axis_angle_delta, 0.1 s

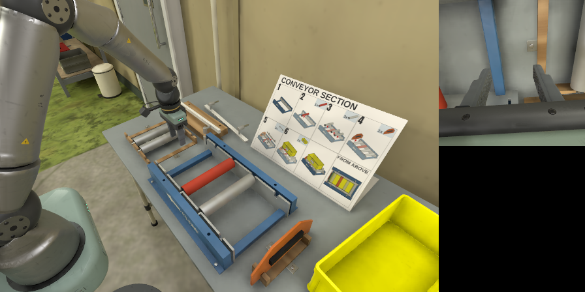R 490 184 122, 0 0 -100, -2 100 0, 56. Base. Camera 227 -476 657, 42 63 -65, 80 -60 -6

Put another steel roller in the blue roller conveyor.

position: -0.2 5.2 -0.1; rotation: 0.91 -0.41 0.03 0.2
base: 0.0 0.0 0.0
